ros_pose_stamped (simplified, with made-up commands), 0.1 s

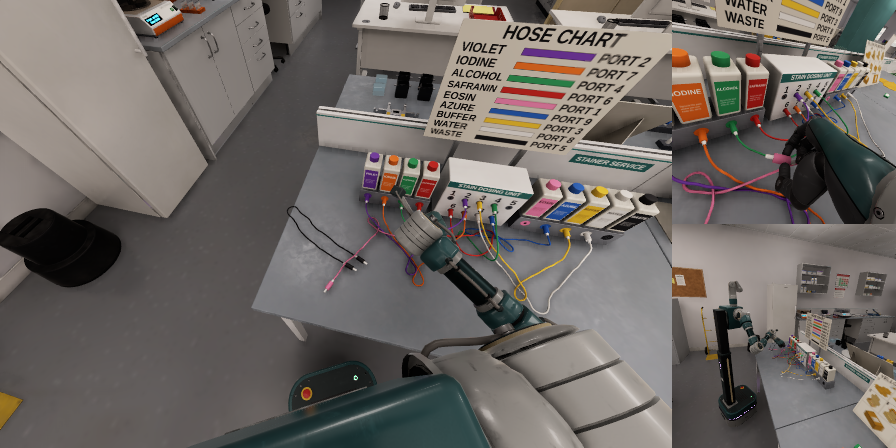R 427 -343 923, 35 3 -94, 19 -98 4, 1, tips 15 35 106, 19 57 107, 6 45 62, -10 43 56, -22 41 51. Base. Head -15 56. Camera 120 -23 1515, 54 -14 -83, -26 -97 0
pose: {position: {x: 0.4269, y: -0.3433, z: 0.9232}, orientation: {x: 0.980, y: 0.097, z: 0.176, w: 0.001}}
gripper: {position: 0.0014}
thumb: {thumb_x: 0.0147, thumb_y: 0.0349, thumb_z: 0.1056}
index: {index_x: 0.0187, index_y: 0.0570, index_z: 0.1070}
middle: {middle_x: 0.0062, middle_y: 0.0454, middle_z: 0.0622}
ring: {ring_x: -0.0098, ring_y: 0.0430, ring_z: 0.0556}
little: {little_x: -0.0217, little_y: 0.0413, little_z: 0.0508}
base: {forward: 0.0000, left: 0.0000, turn_left: 0.000}
head: {pan: -0.262, tilt: 0.978}

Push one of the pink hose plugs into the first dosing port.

pose: {position: {x: 0.4246, y: -0.3843, z: 0.9237}, orientation: {x: 0.978, y: -0.032, z: 0.201, w: 0.038}}
gripper: {position: 0.0000}
thumb: {thumb_x: 0.0175, thumb_y: 0.0492, thumb_z: 0.0980}
index: {index_x: 0.0214, index_y: 0.0430, index_z: 0.0984}
middle: {middle_x: 0.0062, middle_y: 0.0455, middle_z: 0.0621}
ring: {ring_x: -0.0099, ring_y: 0.0432, ring_z: 0.0553}
little: {little_x: -0.0209, little_y: 0.0406, little_z: 0.0516}
base: {forward: 0.0001, left: -0.0001, turn_left: 0.000}
